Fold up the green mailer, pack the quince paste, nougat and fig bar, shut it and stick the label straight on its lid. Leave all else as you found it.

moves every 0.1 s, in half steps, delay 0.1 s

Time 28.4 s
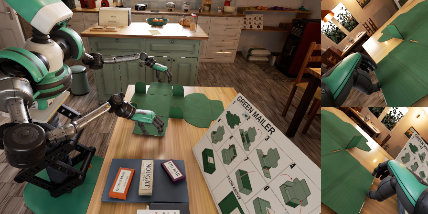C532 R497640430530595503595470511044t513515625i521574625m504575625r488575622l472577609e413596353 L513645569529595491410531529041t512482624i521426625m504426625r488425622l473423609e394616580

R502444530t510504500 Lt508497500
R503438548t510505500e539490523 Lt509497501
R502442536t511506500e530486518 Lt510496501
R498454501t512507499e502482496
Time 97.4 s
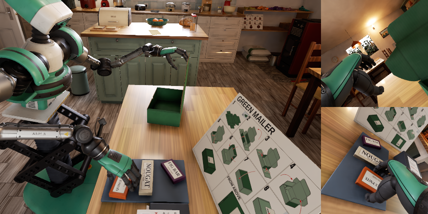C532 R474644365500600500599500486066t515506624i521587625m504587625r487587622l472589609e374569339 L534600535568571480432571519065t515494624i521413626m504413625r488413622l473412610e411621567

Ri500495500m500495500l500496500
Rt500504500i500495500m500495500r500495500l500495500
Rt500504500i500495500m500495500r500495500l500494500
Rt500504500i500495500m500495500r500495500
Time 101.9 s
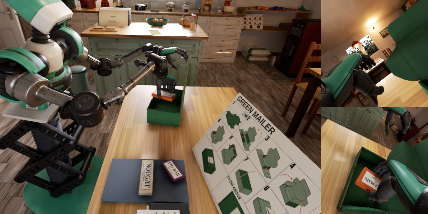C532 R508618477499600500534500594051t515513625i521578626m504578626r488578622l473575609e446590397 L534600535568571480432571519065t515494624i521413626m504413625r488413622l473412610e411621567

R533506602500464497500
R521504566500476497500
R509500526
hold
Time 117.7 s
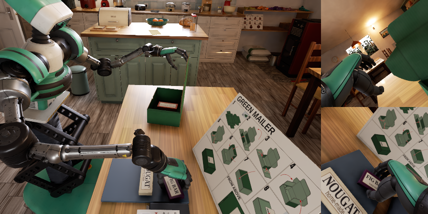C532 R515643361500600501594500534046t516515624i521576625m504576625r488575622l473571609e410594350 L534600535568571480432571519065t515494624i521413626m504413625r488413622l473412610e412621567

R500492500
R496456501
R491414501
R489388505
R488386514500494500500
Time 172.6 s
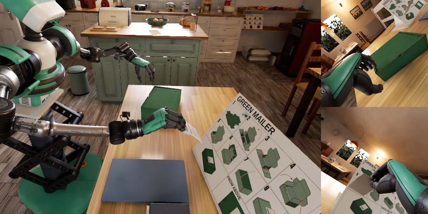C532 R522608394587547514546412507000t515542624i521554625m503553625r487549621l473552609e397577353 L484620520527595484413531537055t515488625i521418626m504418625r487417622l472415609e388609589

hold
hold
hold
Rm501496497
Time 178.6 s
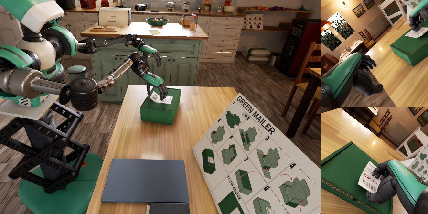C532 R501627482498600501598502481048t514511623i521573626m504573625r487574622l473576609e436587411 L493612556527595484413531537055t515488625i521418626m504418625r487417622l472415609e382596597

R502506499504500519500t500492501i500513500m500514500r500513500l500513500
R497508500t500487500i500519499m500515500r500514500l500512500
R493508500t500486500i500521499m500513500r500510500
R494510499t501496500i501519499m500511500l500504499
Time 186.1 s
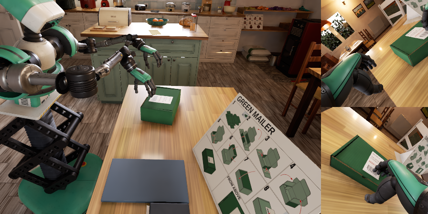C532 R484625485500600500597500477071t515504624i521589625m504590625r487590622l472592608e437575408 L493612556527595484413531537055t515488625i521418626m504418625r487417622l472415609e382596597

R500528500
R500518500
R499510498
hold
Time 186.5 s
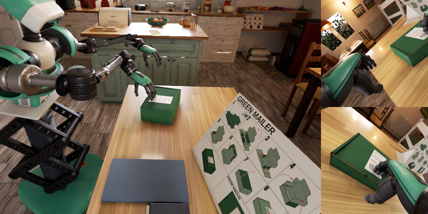C532 R484628485501600500597499477071t515504624i521589625m504589625r487590622l472592608e437576408 L493612556527595484413531537055t515488625i521418626m504418625r487417622l472415609e382596597

Ri499500500
R499502498
R498468497e499478496
R491430491e497462490
R474416472e492460466
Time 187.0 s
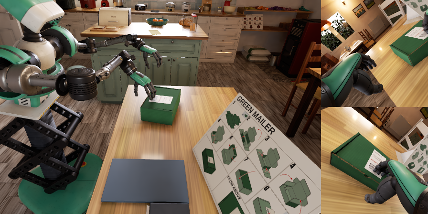C532 R483624485501600500597499477071t515504624i521589625m504590625r487590622l472592608e436573407 L493613556527595484413531537055t515488625i521418626m504418625r487417622l472415609e382596597

R452430451e487470445
R438448436e482480431
R434460429e477486428
R431470426e471488422
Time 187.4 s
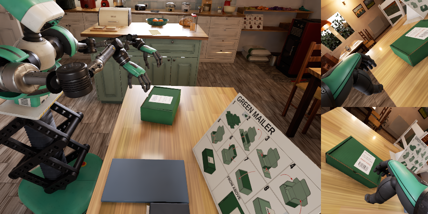C532 R474611475501600500597499477071t515504624i520589625m504590625r487590622l472592608e433568394 L493612556527595484413531537055t515488625i521418626m504418625r487417622l472415609e382596597

R430474425
R429474426
R432476431e458484429
R457486455e470482455
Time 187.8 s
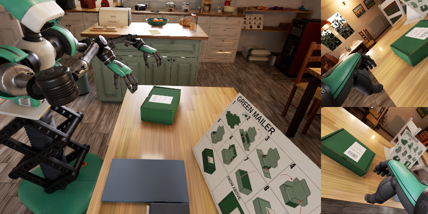C532 R460605460501600500597499477071t515504624i520589625m504590625r487590622l472592608e425566379 L493612556527595484413531537055t515488625i521418626m504418625r487417622l472415609e382596597

hold
R497500500
hold
hold
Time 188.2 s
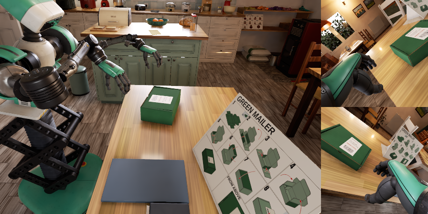C532 R456604456500600500597500477071t515504624i520589625m504590625r487590622l472592608e424564377 L493612556527595484413531537055t515488625i521418626m504418625r487417622l472415609e382596597

hold
hold
hold
hold
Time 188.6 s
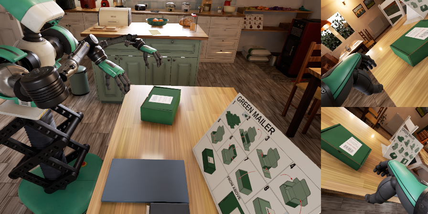C532 R456604456500600500597500477071t515504624i520589625m504590625r487590622l472592608e424564377 L493612556527595484413531537055t515488625i521418626m504418625r487417622l472415609e382596597

hold
hold
hold
hold
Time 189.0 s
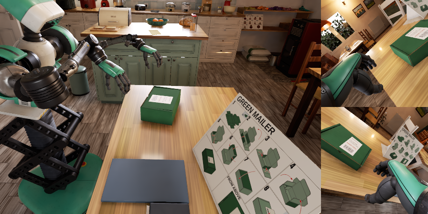C532 R456604456500600500597500477071t515504624i520589625m504590625r487590622l472592608e424564377 L493612556527595484413531537055t515488625i521418626m504418625r487417622l472415609e382596597

hold
hold
hold
hold
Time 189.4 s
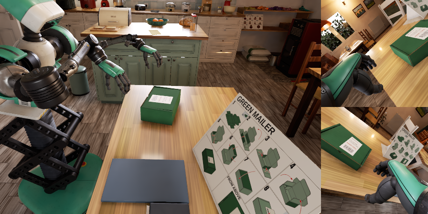C532 R456604456500600500597500477071t515504624i520589625m504590625r487590622l472592608e424564377 L493612556527595484413531537055t515488625i521418626m504418625r487417622l472415609e382596597

done
